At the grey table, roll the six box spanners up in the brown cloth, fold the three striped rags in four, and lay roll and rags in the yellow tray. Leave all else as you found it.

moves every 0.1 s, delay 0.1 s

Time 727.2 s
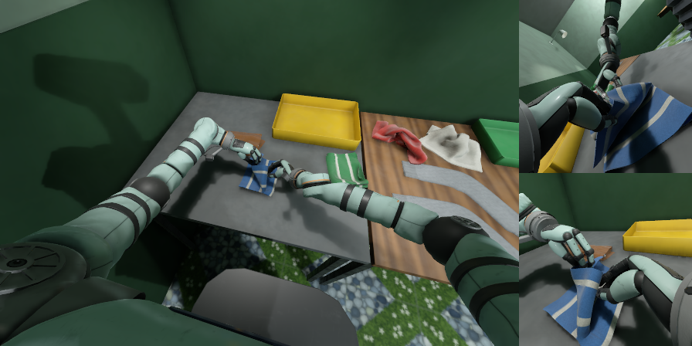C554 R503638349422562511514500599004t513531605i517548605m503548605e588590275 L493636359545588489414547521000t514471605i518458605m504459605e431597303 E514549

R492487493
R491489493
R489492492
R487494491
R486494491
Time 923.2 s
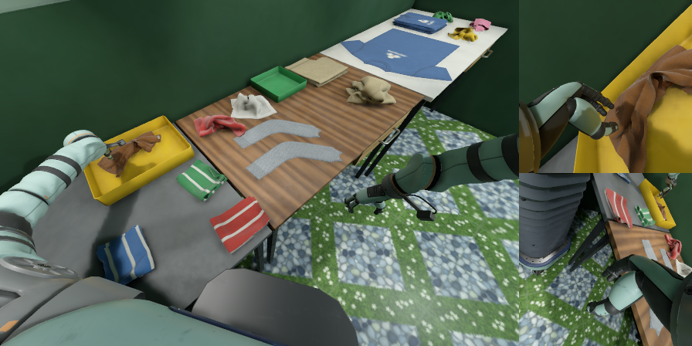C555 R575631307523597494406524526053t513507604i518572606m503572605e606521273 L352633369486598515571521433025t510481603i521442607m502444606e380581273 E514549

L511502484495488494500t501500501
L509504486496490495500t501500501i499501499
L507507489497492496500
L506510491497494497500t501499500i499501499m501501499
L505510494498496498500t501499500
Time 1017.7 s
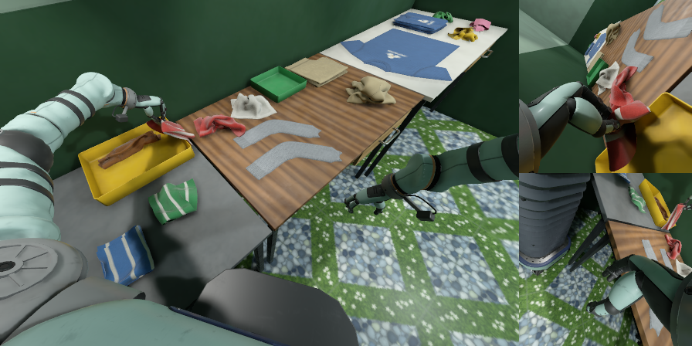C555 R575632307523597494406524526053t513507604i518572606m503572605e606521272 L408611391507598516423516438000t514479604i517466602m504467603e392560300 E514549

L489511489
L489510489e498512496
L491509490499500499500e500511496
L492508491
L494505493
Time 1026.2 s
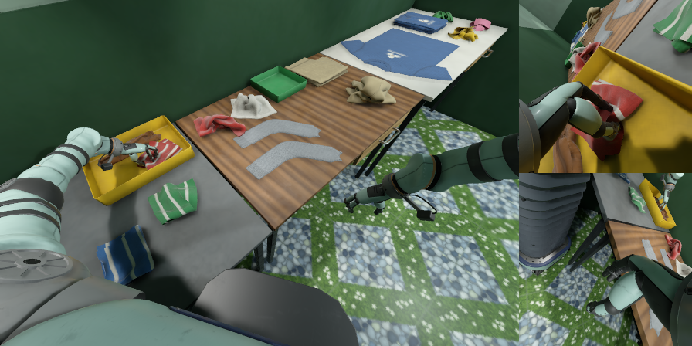C555 R575631307523597494406524526053t513507604i518572606m503572605e606521272 L386644369502600506423506436031t512481604i517445608m503430605e389577289 E514549

Li501492500
L501496499i501492500
L501495498i500492500
L500493498i500492500
L500490498i500492499
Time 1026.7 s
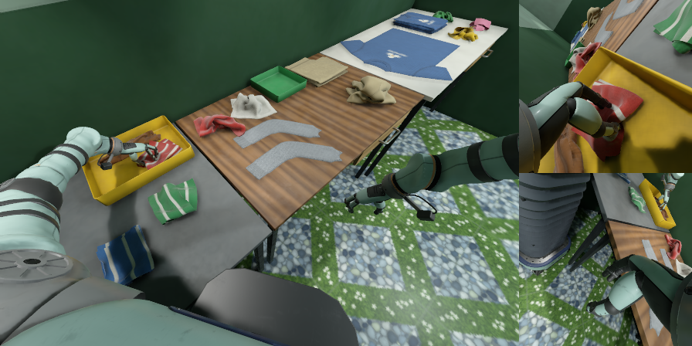C555 R575631307523597494406524526053t513507604i518572606m503572605e606521272 L386643369502600506424506436035t512481604i517437609m503429605e388577289 E514549

L501488498i500492499
L500488498i500492499
L500486497i501492499
L500483496i501492499
L499481495i501492499
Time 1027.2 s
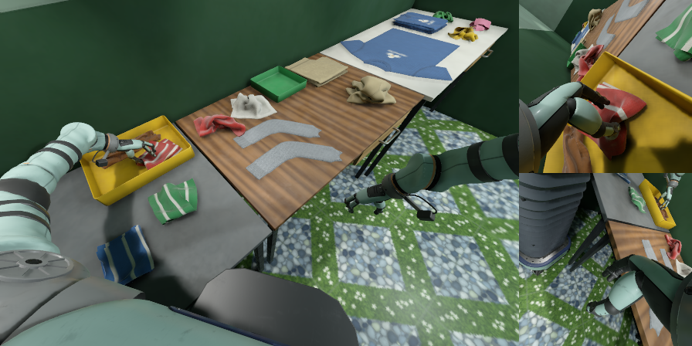C555 R575631307523597494406524526053t513507604i518572606m503572605e606521272 L385638368502600506423506436040t512481604i517429608m503429605e385574286 E514549

L498478493i500492498
L498475491i500492498
L498474491i500492498
L498476491
L498478492i500493498
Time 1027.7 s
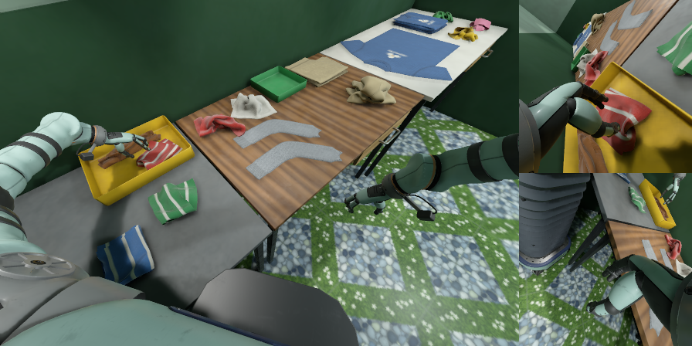C555 R575631307523597494406524526053t513507604i518572606m503572605e606521272 L384625365502600506424505436044t512481604i518419607m503429605e378565279 E514549

L498483494i500496499
L500489495
L500493497
Li501500500
Li500501500
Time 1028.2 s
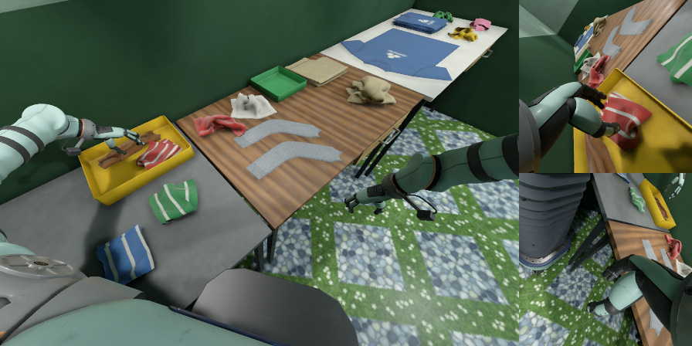C555 R575631307523597494406524526053t513507604i518572606m503572605e606521273 L383619363502600506423506436047t512481604i518414605m503429605e376561277 E514549

hold
Lt498511500i499499499m500505500
Lt496521500i500507501m500510501
Li500518502m499508502
Lt497515499i502517502m499509502
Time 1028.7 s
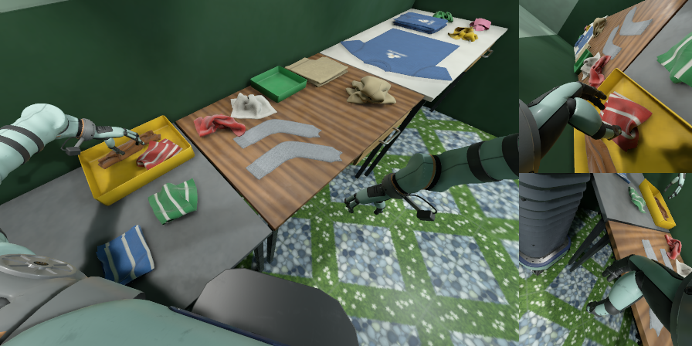C555 R575631307523597494406524526053t513507604i518572606m503572605e606521273 L383619363502600506423506436055t510495605i518419606m503436606e376561278 E514549

Lt498508499i501516501m500510500
Li500514500m501512499
Li499513499m501511498
Li499514498
Li499511498m500504499
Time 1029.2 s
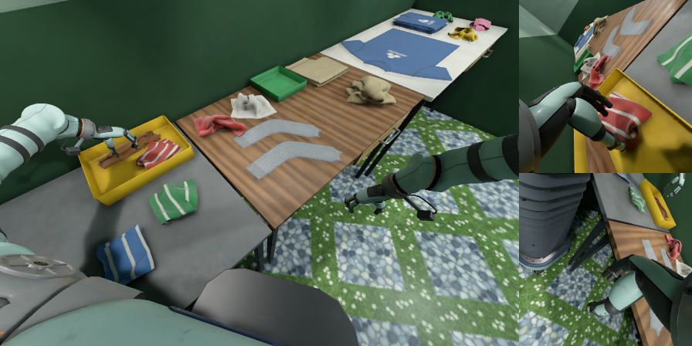C555 R575631307523597494406524526053t513507604i518572606m503572605e606521273 L383619363502600506423506436046t507506604i518444607m504451606e376561278 E514549

hold
hold
L502501500500499500500
L503505502500497500500
L504510504500494500500
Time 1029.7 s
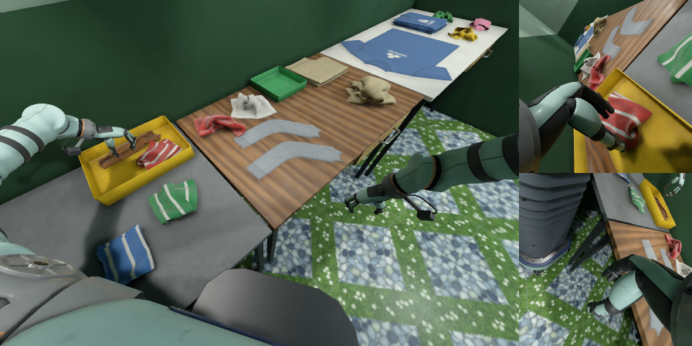C555 R575631307523597494406524526053t513507604i518572606m503572605e606521273 L383620363502600506424506435040t507506604i518453605m504453605e376562278 E514549

L505514506500492499500
L506517508499490499500e506508507
L507519509499489499500
L506517508499491500500
L505516505500493500500
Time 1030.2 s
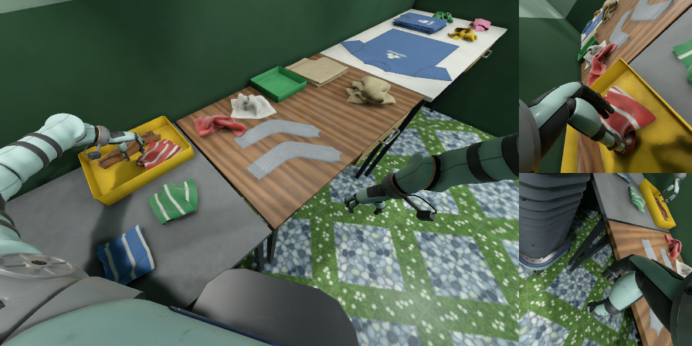C555 R575631307523597494406524526053t513507604i518572606m503572605e606521273 L386629367503600505435506424040t507506604i518453605m504453605e379566280 E514549

L503514502500496500500
L502512501500498500500
L501510500
L501509499
L501508498
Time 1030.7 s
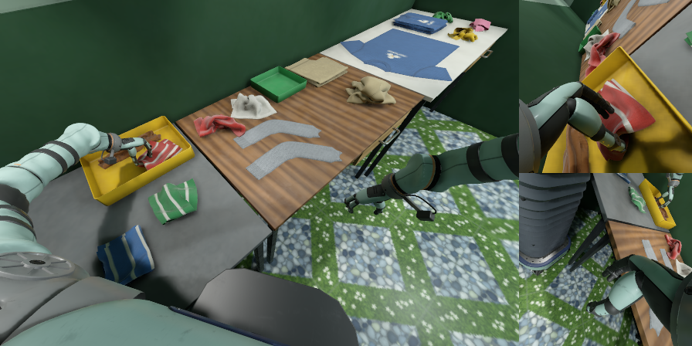C555 R575631307523597494406524526053t513507604i518572606m503572605e606521273 L387638370503600504441505419040t507506604i518453605m504453605e382572283 E514549

L500506498
L500504499
L501503499
L501503499
L501502499
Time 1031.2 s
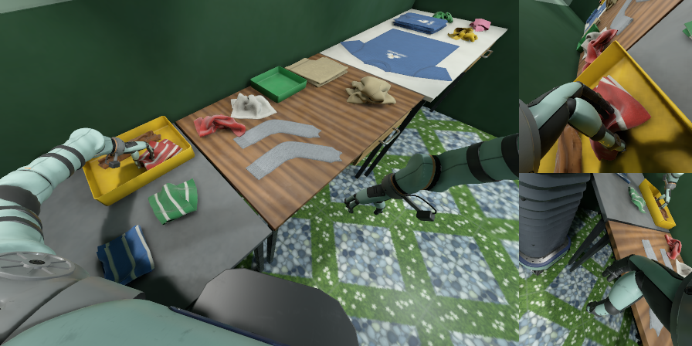C555 R575631307523597494406524526053t513507604i518572606m503572605e606521273 L387642370503600504441505420040t507506604i518453605m504453605e383575283 E514549

L501501498
hold
hold
hold
L501499499499500501500
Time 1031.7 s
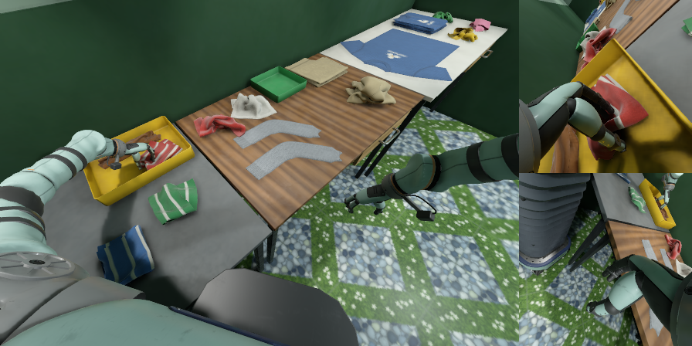C555 R575631307523597494406524526053t513507604i518572606m503572605e606521273 L387644369503600504441505419040t507506604i518453605m504453605e384575283 E514549

L501499499498500502500
L502499499496500503500
L503499499495500503500
L502499499496500503500
L501499499497500503500
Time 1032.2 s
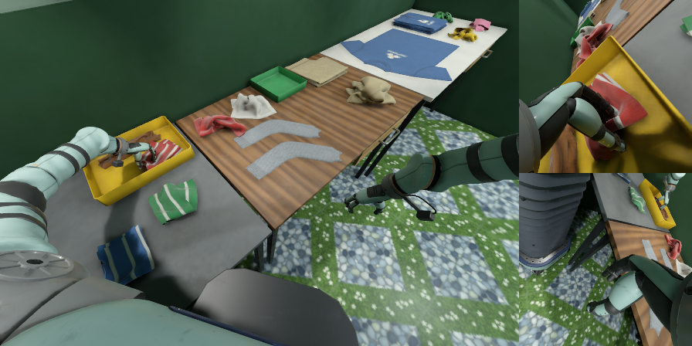C555 R575632307523597494406524526053t513507604i518572606m503572605e606521273 L388644369499600498441498419040t507506604i518453605m504453605e385574286 E514549

hold
hold
Lt502493500
Lt504483501
Lt505471501
Lt504470499
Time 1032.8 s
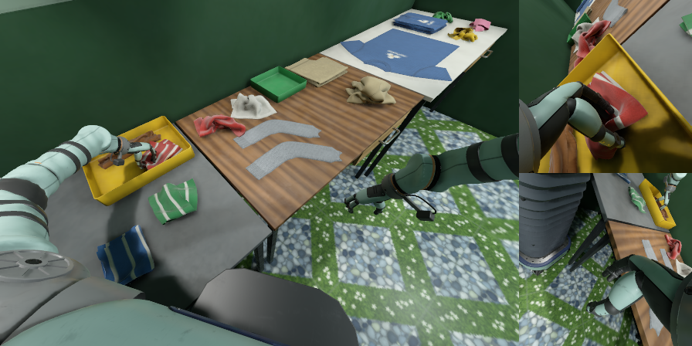C555 R575631307523597494406524526053t513507604i518572606m503572605e606521273 L388644369497600496441495419033t509499604i518453605m504453605e385574287 E514549

Lt505468493
Lt505470490
Lt504474490
Lt503478491
hold
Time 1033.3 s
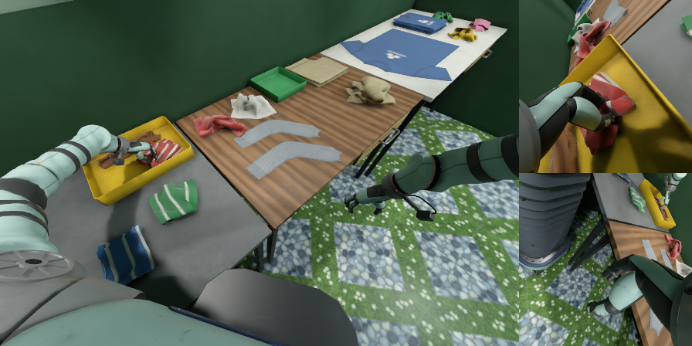C555 R575631307523597494406524526053t513507604i518572606m503572605e605521273 L388644369497600496441495419000t515462601i518449607m503451606e385574287 E514549

hold
hold
L501498499t498505502i500508498m500503499
Lt498501501i499513496m500506498
L501496500t499492496i499518493m500509496
L501494500t499491496i499515494m501507496
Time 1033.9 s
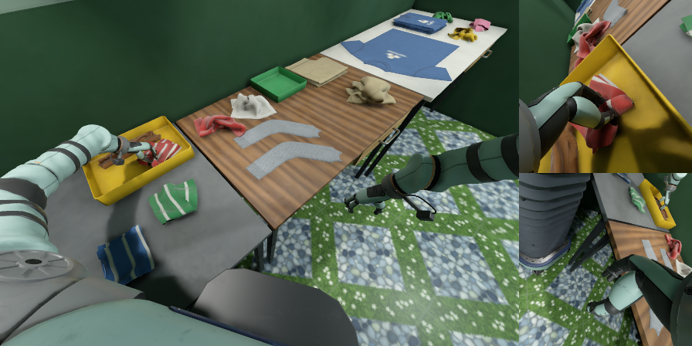C555 R575632307523597494406524526053t513507604i518572606m503572605e605521273 L388644369497600496441495419000t515462602i518449606m503450606e385574287 E514549

L502492500m501506497
L502491500i498513495
L502490501
L503489501501501500500
L504489502502501500500
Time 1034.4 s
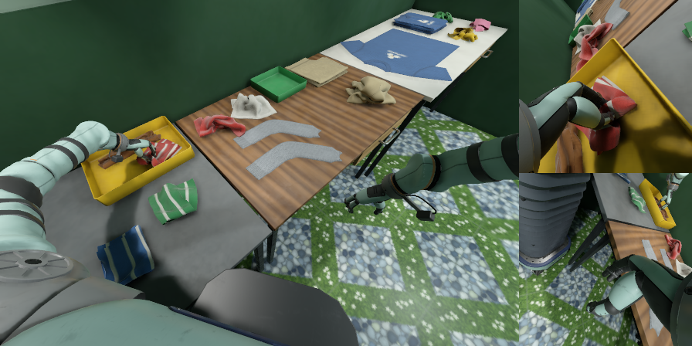C555 R575631307523597494406524526053t513507604i518572606m503572605e606521273 L388640370497600496441495420000t515463602i517451606m504452605e384571287 E514549

L504488503502501499500t500490496
L504486503502502499500
L504486502502502500500
L505487502502502500500
L505487503502502500500
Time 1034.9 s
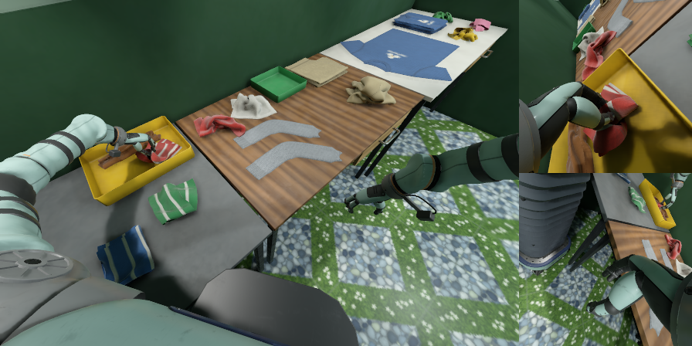C555 R575631307523597494406524526053t513507604i518572606m503572605e606521273 L390634373497600500438498421000t514463602i517451606m504452605e383569286 E514549

L504486504501502500500
L505486503501503500500
L505487504502503500500e501493505
L505487504e502494506
L506487504501502500500
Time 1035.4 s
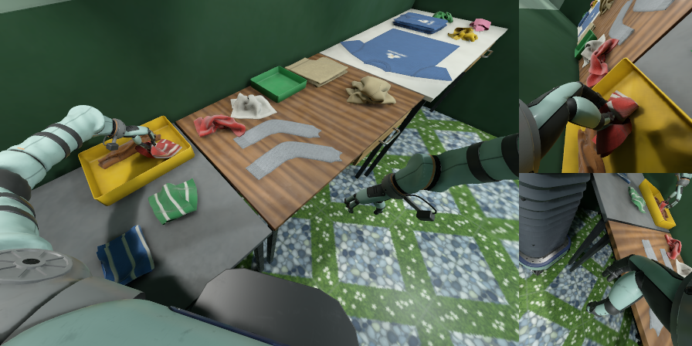C555 R575631307523597494406524526053t513507604i518572606m503572605e606521273 L392628375498600503435500424000t514463602i517451606m504452605e383566288 E514549

L506487504500502501500
L505487504500502501500
L505487504501502500500
L505488503501502500500
L505489503
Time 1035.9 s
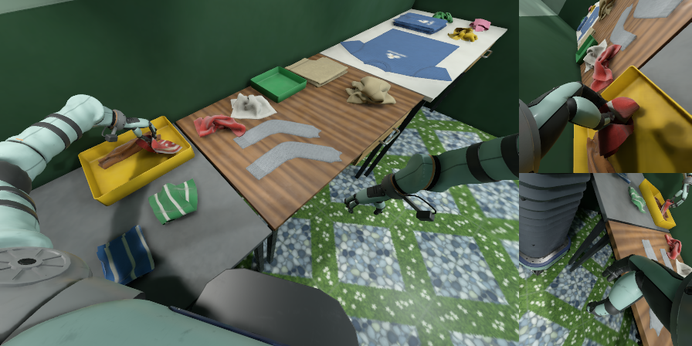C555 R575632307523597494406524526053t513507604i518572606m503572605e606521273 L395622378497600504432501427000t514463602i517451606m504452605e385564290 E514549

L504492502500501501500
L503494500500501500500
L502496499500501500500
hold
L500498499
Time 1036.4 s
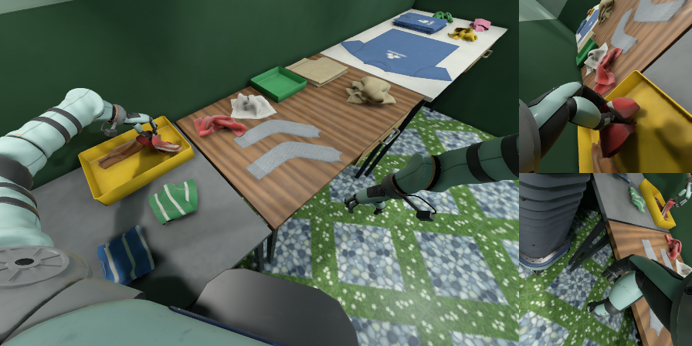C555 R575632307523597494406524526053t513507604i518572606m503572605e606521273 L397619380497600504430500428000t514463602i517451606m504452605e385563291 E514549

hold
hold
L501496499
L502493499
L502489499501501500500
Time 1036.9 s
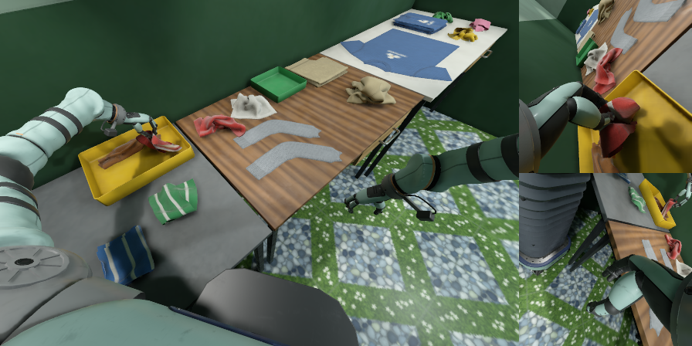C555 R575632307523597494406524526053t513507604i518572606m503572605e606521273 L397619380496600504430500428000t514463602i517451606m504452605e385563292 E514549

L502485499
L503483500500501501500
L503481500500502501500
L501480499
L499480497501501501500
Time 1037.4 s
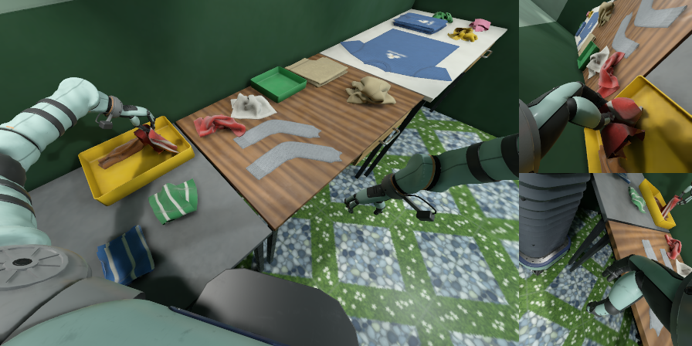C555 R575632307523597494406524526053t513507604i518572606m503572605e606521273 L398612380496600504429500430000t514463602i517451606m504452605e385560292 E514549

L496480494502501501500
L493480491502502501500
L490480487502502501500
L487480486502501502500
L485481484502501502500
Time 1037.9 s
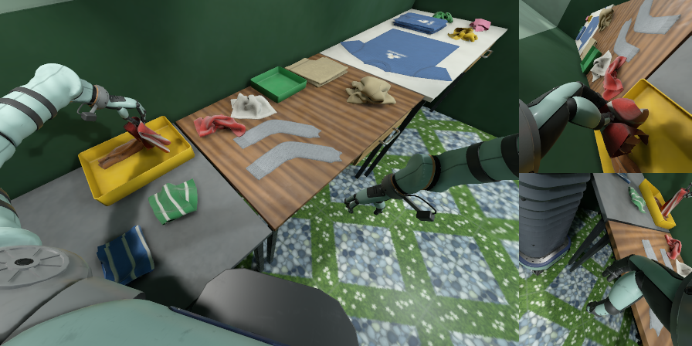C555 R575632307523597494406524526053t513507604i518572606m503572605e606521273 L394602377494600507427500432000t514463602i517451606m504452606e381554287 E514549

L484483483502502502500
L481486480
Re499501501 L478490478501501501500e492482482
L475494476501501501500e493482482
L472497474e494486481
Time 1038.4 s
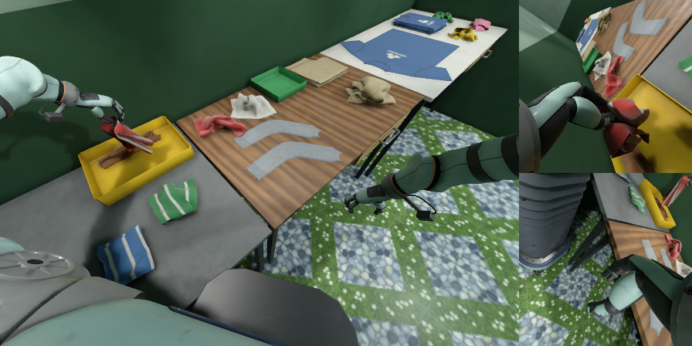C555 R575632307523597494406524526053t513507604i518572606m503572605e606521273 L383594368491599511425500434000t514463602i517451606m504452606e375544277 E514549

L472497473501501500500e494489483
L472497473501501501500e495491482
L472497473500501501500t500488495i500514495m500506497e495496484
L473498472500501501500e494502482
L473498473500501501500t501485493i499516493m500507496e493511481
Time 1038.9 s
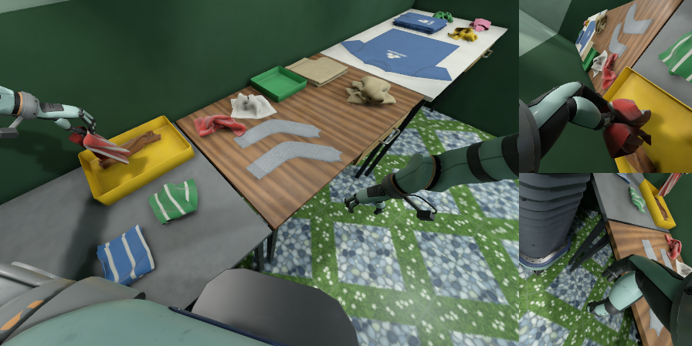C555 R575631307523597494406524526053t513507604i518572606m503572605e606521273 L368593355490599513424501435000t515463602i518451606m503452605e372537267 E514549

L473497474500501501500t501482491i497518492m501508496e493519481
L474498475501500501500t501479489i497519491m501509496e493521483
L475499476t501476487i495521490m501509496e496521484
L476499477500500501500t501473484i493521489m501510495e497521490
L477500477500500501500i496523488e498519492
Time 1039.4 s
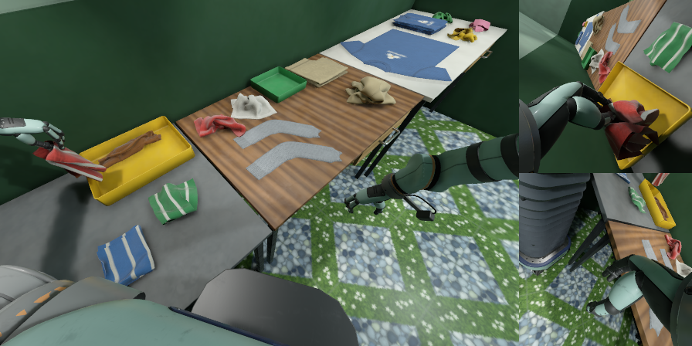C555 R575632307523597494406524526053t513507604i518572606m503572605e606522273 L351593340489598515423501436000t515463603i520452606m503454605e368549255 E514549

L477500478501500501500t502473484e499517493
L477500478m500511494e500515496
L479499480500500501500e500506498
L482499483500500501500i497524487
L487499487t502476486i497523489m500510495
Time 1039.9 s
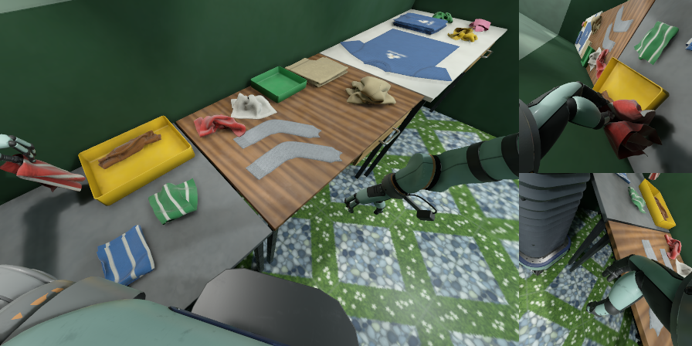C555 R575631307523597494406524526053t513507604i518572606m503572605e606521273 L339594330488598516423501436000t515462602i519452606m504453605e368555252 E514549

L492499491500500501500t501482491i498518492m500507496
L497498495t500489496i498513495m501505498
hold
Lm501504498
hold
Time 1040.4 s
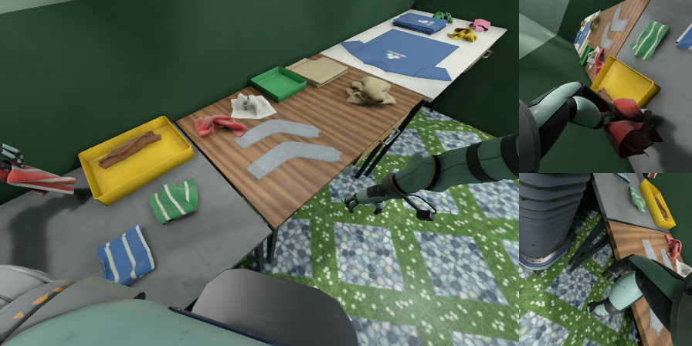C555 R575632307523597494406524526053t513507604i518572606m503572605e606521273 L334594326487598516423500436000t515462603i517451606m503454605e368555252 E514549

Li499515494
hold
hold
hold
hold
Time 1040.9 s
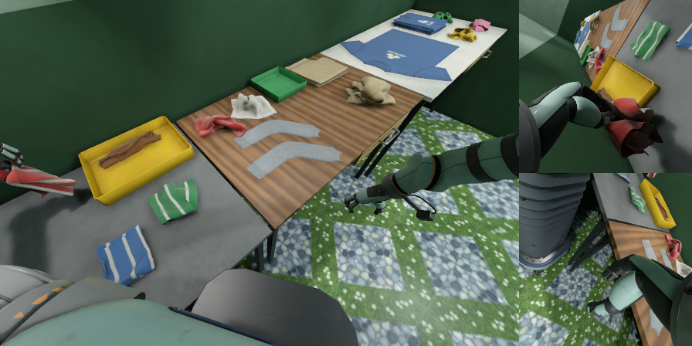C555 R575632307523597494406524526053t513507604i518572606m503572605e606521273 L334594326487598516423500436000t515463603i518451606m503454605e368555252 E514549

hold
hold
hold
hold
hold
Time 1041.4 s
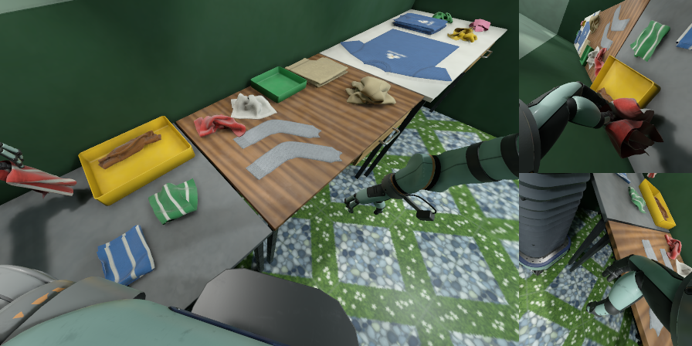C555 R575632307523597494406524526053t513507604i518572606m503572605e606521273 L334594326487598516423500436000t515463603i518451606m503454605e368555252 E514549

hold
hold
L501500499
L501503499
L502507499500500499500
L502510500499500499500
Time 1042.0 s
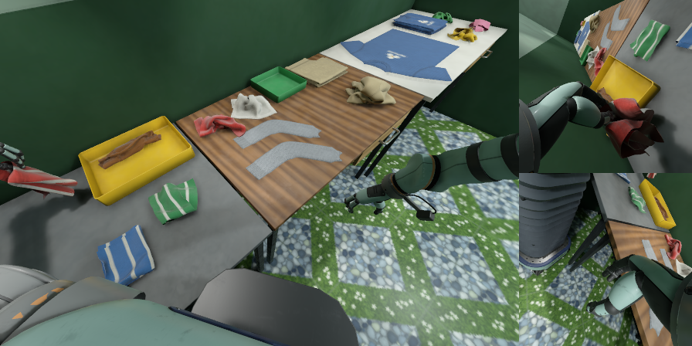C555 R575632307523597494406524526053t513507604i518572606m503572605e606521273 L334595326487598516423500436000t515463603i518451606m503454605e368555252 E514549

L502512501
L503513501499500499500
L505513502499500499500
L507511504498500500500
L510509506498500500500
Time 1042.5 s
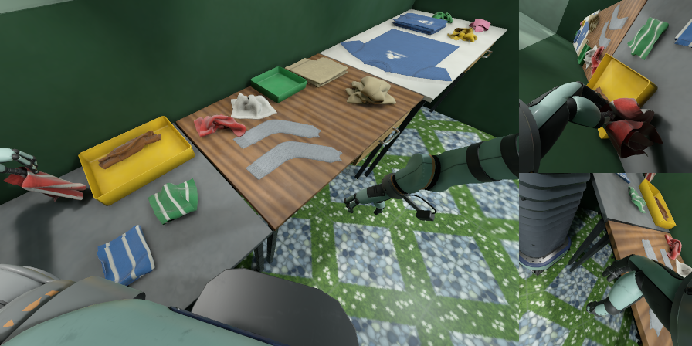C555 R575632307523597494406524526053t513507604i518572606m503572605e606521273 L336603327489598514423500436000t515463603i518451606m503454605e369560254 E514549

L512508508498500500500
L513507509498500500500
L513507509498500500500
L513507509498500500500
L514507509498499500500
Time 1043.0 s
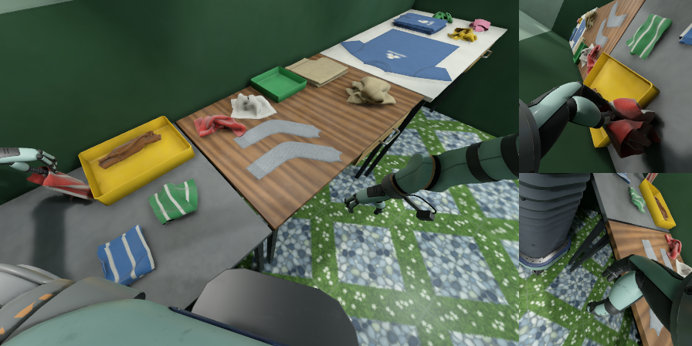C555 R575632307523597494406524526053t513507604i518572606m503572605e606521273 L342609332489599509423497436000t515463603i518451606m503454605e369562257 E514549

L514507510498499499500
L513507510498500499500
L513507509498500500500
L512507508498500500500
L512507508497500499500
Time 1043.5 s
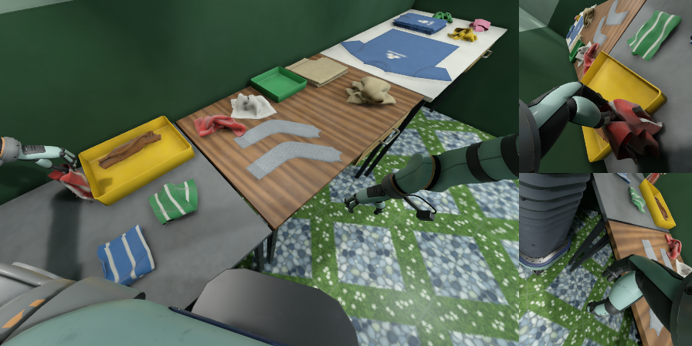C555 R575632307523597494406524526053t513507604i518572606m503572605e606521273 L349615338490599504424495435000t515463603i518451606m503454605e371565262 E514549

L512507508497500499500
L511507508497500499500
L511507508497500499500
L511507508498500500500
L511507508498500500500
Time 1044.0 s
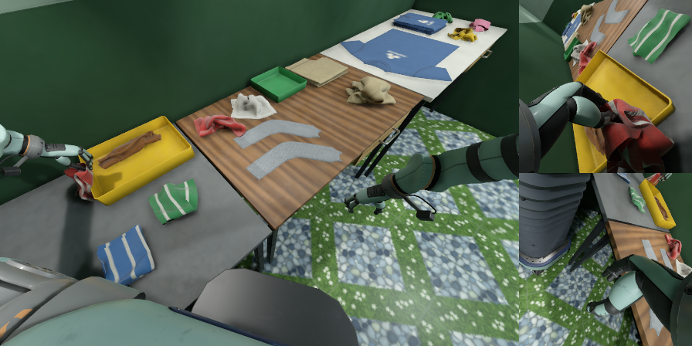C555 R575632307523597494406524526053t513507604i518572606m503572605e606521273 L355620343491600498424492436000t515463603i518451606m503454605e374568268 E514549

L511506507498500499500
L509505506498500499500
L507504504498500500500
L505501502
L503499500500500500500
